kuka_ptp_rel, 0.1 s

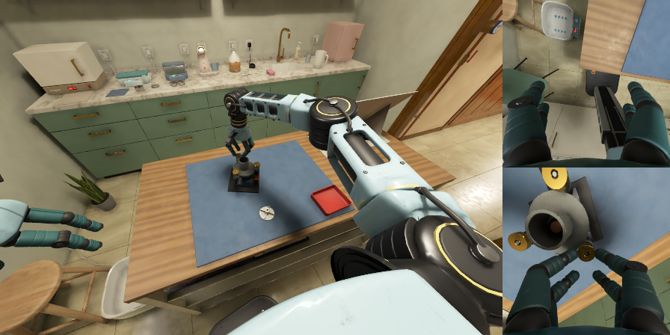R joints 94 29 -106 54 -78 80 164, 613 -250 118, 0 0 -100, 78 63 0, 21, tips 19 -18 131, 19 19 131, -19 17 131, -19 -18 131. L joints 129 63 -103 126 -63 98 -27, 352 213 296, 0 0 -100, 0 -100 0, 112, tips 19 66 131, 19 -66 131, -19 -66 131, -19 66 131. Torso joints 744. Base. Head -28 47. Camera 125 -38 585, 60 -33 -73, -47 -88 0

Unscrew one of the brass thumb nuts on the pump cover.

R: PTP_REL {A1 -0.03, A2 -0.30, A3 0.08, A4 -0.45, A5 0.06, A6 0.15, A7 -0.58}
R: GRIP(4.8)
R: SET_thumb({thumb_x 0.0, thumb_y -0.1, thumb_z -0.9})
R: SET_index({index_x 0.0, index_y -2.6, index_z -1.9})
R: SET_middle({middle_x 0.0, middle_y -3.5, middle_z -2.0})
R: SET_ring({ring_x 0.0, ring_y 3.1, ring_z -1.9})
